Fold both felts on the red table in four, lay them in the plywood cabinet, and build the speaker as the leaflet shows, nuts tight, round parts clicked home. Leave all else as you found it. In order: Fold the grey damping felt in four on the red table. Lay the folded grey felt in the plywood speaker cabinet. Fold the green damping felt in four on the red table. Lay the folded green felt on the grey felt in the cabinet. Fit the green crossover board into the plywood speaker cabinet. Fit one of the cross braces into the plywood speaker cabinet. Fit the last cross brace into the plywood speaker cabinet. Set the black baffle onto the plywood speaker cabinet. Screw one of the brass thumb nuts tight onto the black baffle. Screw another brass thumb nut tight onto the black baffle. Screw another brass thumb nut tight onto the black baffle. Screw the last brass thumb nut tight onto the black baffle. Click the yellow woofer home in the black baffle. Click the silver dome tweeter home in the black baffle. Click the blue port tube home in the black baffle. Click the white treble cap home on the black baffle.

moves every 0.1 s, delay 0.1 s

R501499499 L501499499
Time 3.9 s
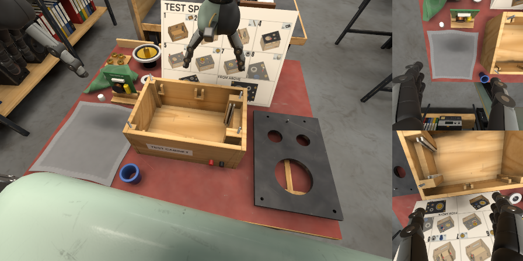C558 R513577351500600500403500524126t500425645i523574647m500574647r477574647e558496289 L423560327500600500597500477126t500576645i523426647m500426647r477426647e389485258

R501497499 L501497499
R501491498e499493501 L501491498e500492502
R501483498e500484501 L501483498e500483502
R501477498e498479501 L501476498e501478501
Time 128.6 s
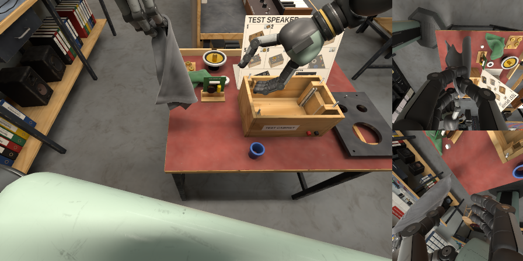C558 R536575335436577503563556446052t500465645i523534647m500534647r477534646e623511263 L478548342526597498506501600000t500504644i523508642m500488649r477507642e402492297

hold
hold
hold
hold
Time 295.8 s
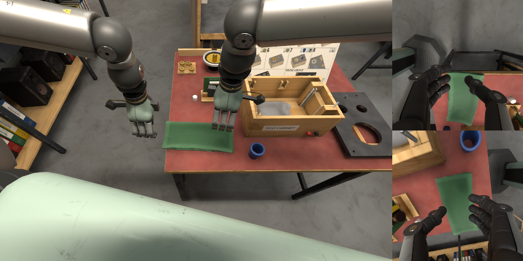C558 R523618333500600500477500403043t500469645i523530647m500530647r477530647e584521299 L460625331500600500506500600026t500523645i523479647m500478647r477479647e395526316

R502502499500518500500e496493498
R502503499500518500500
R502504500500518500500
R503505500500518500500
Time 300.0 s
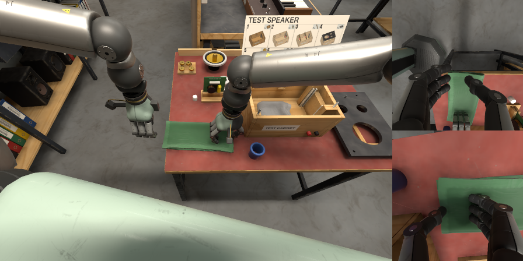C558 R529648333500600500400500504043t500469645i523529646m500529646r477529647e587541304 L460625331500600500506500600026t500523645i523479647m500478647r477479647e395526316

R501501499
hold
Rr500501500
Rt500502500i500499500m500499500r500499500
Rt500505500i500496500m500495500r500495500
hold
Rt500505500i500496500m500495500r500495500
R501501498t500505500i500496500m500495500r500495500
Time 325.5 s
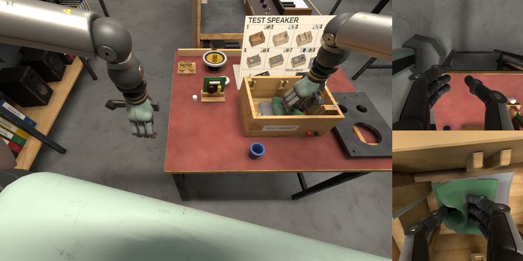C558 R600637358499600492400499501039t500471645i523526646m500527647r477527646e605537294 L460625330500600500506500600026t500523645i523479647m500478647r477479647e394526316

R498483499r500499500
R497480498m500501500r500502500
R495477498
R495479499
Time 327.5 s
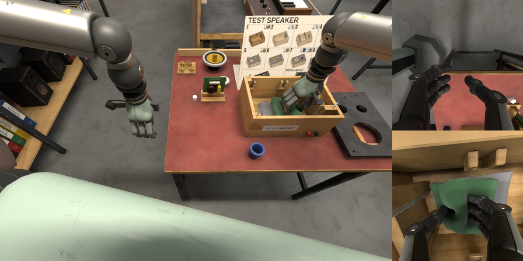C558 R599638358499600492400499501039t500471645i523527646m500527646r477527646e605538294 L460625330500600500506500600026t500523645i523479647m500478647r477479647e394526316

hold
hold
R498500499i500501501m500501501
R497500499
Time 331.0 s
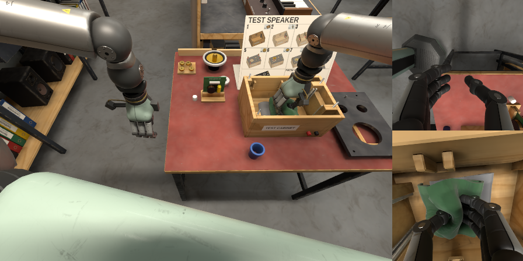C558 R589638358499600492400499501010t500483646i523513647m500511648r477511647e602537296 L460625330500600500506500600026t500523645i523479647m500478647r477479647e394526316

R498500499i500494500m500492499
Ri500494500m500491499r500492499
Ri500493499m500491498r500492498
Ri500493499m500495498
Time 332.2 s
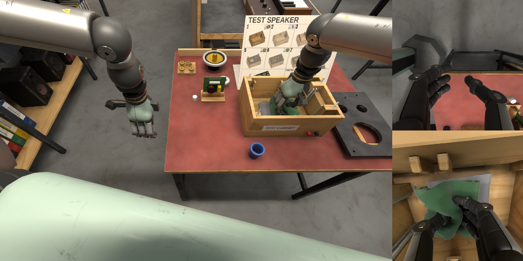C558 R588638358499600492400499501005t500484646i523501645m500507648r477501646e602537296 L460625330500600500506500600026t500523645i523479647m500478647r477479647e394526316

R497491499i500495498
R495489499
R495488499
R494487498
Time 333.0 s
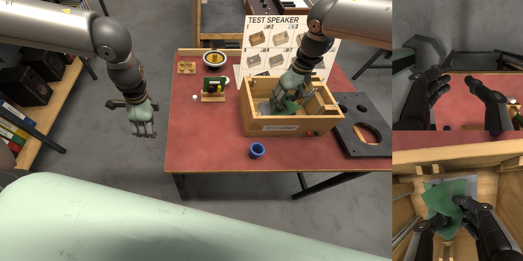C558 R583628358499600492400499501005t500484646i523500645m500508648r477501646e601532295 L460625330500600500506500600026t500523645i523479647m500478647r477479647e394526316

R495491499
R497495499
hold
hold
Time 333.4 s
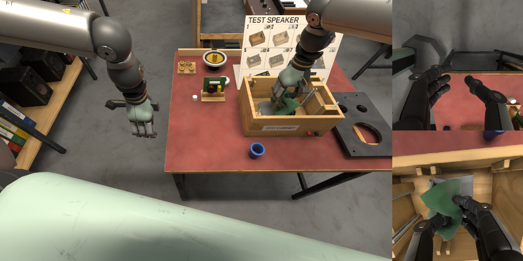C558 R581625358499600491400499501005t500484646i523500645m500508648r477501646e600531295 L460625330500600500506500600026t500523645i523479647m500478647r477479647e394526316

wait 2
R503502499
R505507499
R507511499
R508513498
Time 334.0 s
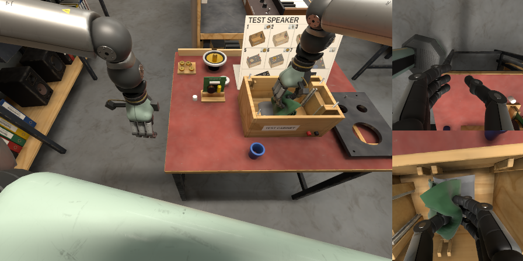C558 R582627358499600491400499500005t500484646i523500645m500508648r477501646e600532295 L460625330500600500507500600026t500523645i523479647m500478647r477479647e394526316

R508513498
R508512499
R507510499
R505509498
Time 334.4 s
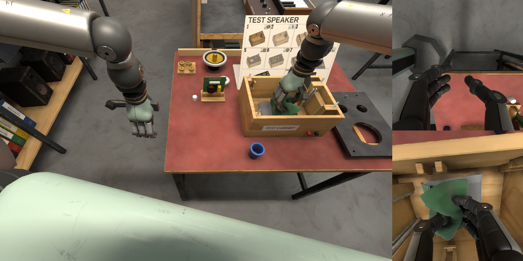C558 R585632358499600491400499501005t500484646i523500645m500508648r477501646e601535296 L460625330500600500506500600026t500523645i523479647m500478647r477479647e394526316

R504508499501500500500
R503507499
R502505498
R501503498
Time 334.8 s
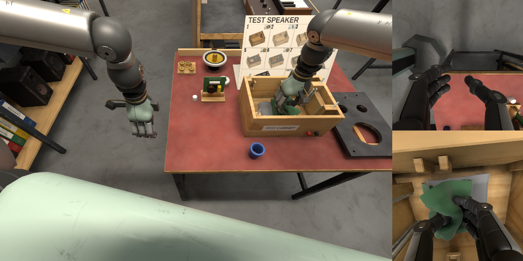C558 R587636358499600492400499500005t500484646i523500645m500508648r477500646e602537296 L460625330500600500506500600026t500523645i523479647m500478647r477479647e394526316

R501502499
hold
hold
hold
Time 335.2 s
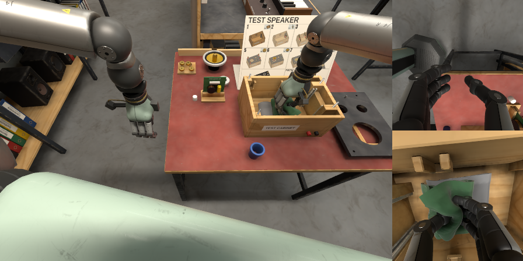C558 R588637358499600492400499500005t500484646i523500645m500508648r477500646e602538296 L460625331500600500506500600026t500523645i523479647m500478647r477479647e394526316

R501500498t500517492i500498498m500488494r500496497
R502500498t500505496i500509501m500500497r500508500
R502499498t500493499i500521502m500513498r500521501
R503499499t500488500i500524502m500517499r500523501
Rt500486501i500519501m500517500r500521501
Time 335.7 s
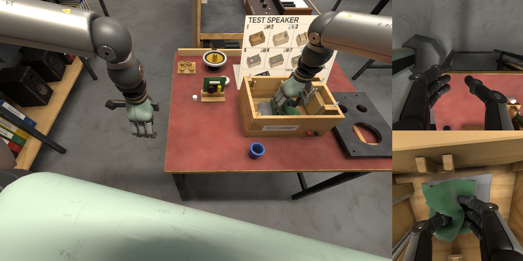C558 R589637358499600492400499500014t500482644i523513646m500515647r477512646e603538295 L460625331500600500506500600026t500523645i523479647m500478647r477479647e394526316

R502499498t500491501i500510500m500512500r500516500
R502499498t500496500i500503500m500504500r500511500
R503498499t500499500m500499500
Rr500501500
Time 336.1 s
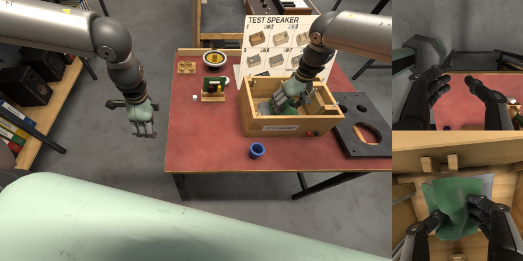C558 R590637358499600492400499501038t500472645i523526647m500528647r477531646e603538295 L460625330500600500507500600026t500523645i523479647m500478647r477479647e394526316

R502499499t500504499i500498500r500499500
R503499498t500510498i500495499m500496499r500495500
R503499498t500514496i500493498m500494498r500492499
R503498499t500510497
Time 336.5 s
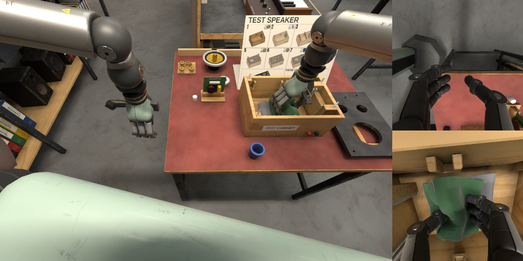C558 R591637358499600492400499500029t500478644i523523646m500525646r477529646e603538295 L460625330500600500507500600026t500523645i523479647m500478647r477479647e394526316

Rt500504499i500497500m500497500
R501499499t500500501r500498500
Rt500498502
hold
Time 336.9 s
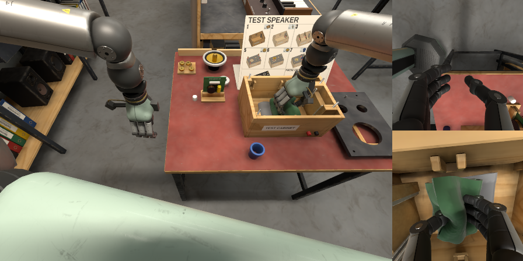C558 R591636358499600492400499500021t500483643i523519646m500522646r477524646e603537295 L460625330500600500506500600026t500523645i523479647m500478647r477479647e394526316

Rt500498501
Rr500500501
R500498498i500500501
R501496498
R501494499
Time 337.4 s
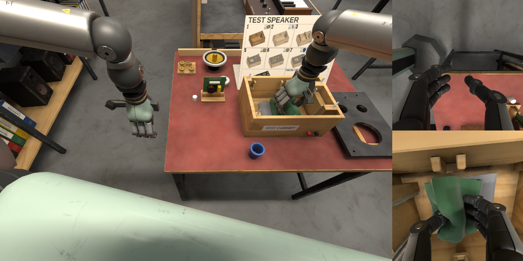C558 R591636358499600492400499500022t500481644i523519646m500521646r477524646e603537295 L460625330500600500506500600026t500523645i523479647m500478647r477479647e394526316

R501493499
R501492499
R501492499
R500494498
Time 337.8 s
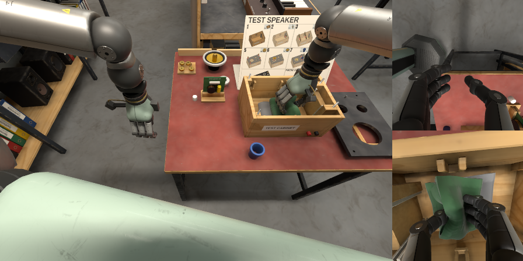C558 R592633358499600492400499501022t500481644i523519647m500521646r477524647e603536294 L460625330500600500506500600026t500523645i523479647m500478647r477479647e394526316

R500496498
R500497499
hold
Rt500499501
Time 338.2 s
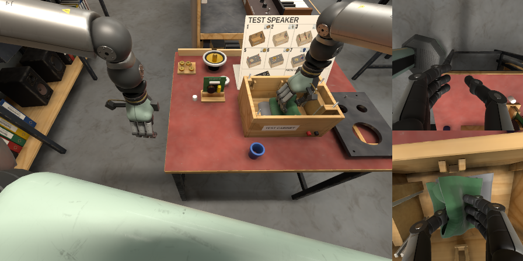C558 R592632358499600492400499501022t500481644i523519647m500521646r477524647e603535294 L460625330500600500506500600026t500523645i523479647m500478647r477479647e394526316

hold
Rt500501500
Rt500506498i500497499m500496500r500497499
R500499498t500512496i500494498m500493499r500494498
Rt500516494i500491497m500491498r500491498
Ri500492498m500493498r500492498
Rt500509496i500494499m500494498r500494499
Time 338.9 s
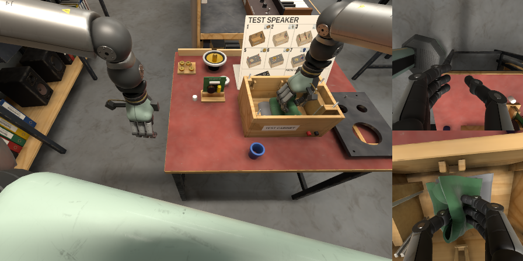C558 R592632358499600492400499500009t500489642i523514645m500516645r477519645e604535294 L460625330500600500506500600026t500523645i523479647m500478647r477479647e394526316

R499499499t500508497i500495499m500493498r500495499
Rt500508497
Rm500492498
R499499498t500509497i500497499r500498500
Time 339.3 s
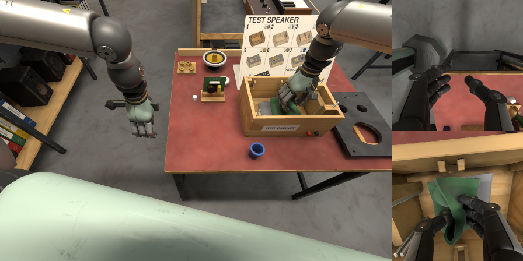C558 R591632358499600492400499500006t500492641i523509644m500516645r477513644e603535294 L460625330500600500506500600026t500523645i523479647m500478647r477479647e394526316

Ri500496499m500491498r500498500
R499499499t500509496
R499499499i500495499m500490497r500497499
Rt500510495
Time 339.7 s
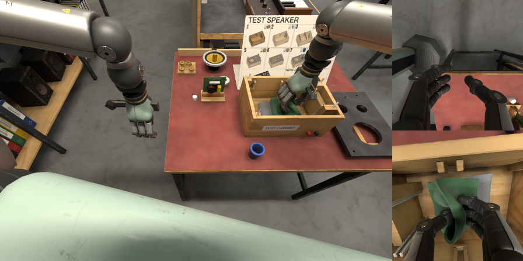C558 R591632358499600492400499501006t500493642i523509644m500516646r477512644e603535294 L460625330500600500506500600026t500523645i523479647m500478647r477479647e394526316

Rm500489497
hold
hold
R499497498r500497500e495498503
R498495498e495495502
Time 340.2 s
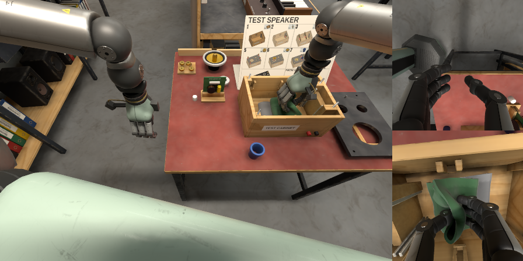C558 R591632358499600491400499501005t500493642i523508645m500516646r477511644e603535294 L460625330500600500506500600026t500523645i523479647m500478647r477479647e394526316

R496493499
R495491499i500496499
R493490499t500511495r500498499
R493490499
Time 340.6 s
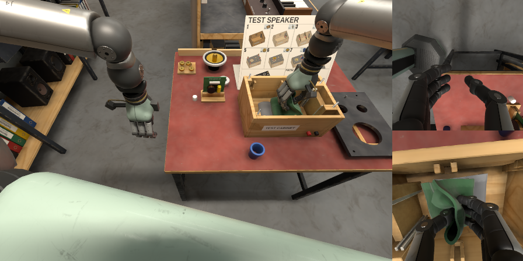C558 R589629358499600492400499501005t500492642i523507645m500515646r477510645e603532294 L460625330500600500506500600026t500523645i523479647m500478647r477479647e394526316

R492489498502500500500i500495498m500489497
R491488498504500500500r500498499
R490487498505500500500
R489488498504500499500m500488496
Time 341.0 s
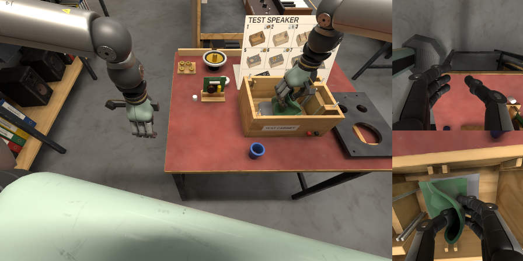C558 R585624358499600495400499500005t500493643i523507645m500516647r477510644e604530293 L460625330500600500507500600026t500523645i523479647m500478647r477479647e394526316

R490489498503500500500
R493492498502500500500
R497495499
R499498499501500500500
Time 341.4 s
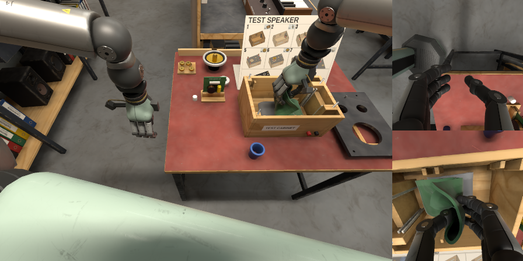C558 R581620358500600500400500500005t500492643i523507645m500515647r477510644e605527291 L460625331500600500506500600026t500523645i523479647m500478647r477479647e394526316

hold
hold
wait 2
R498496499
R496492499
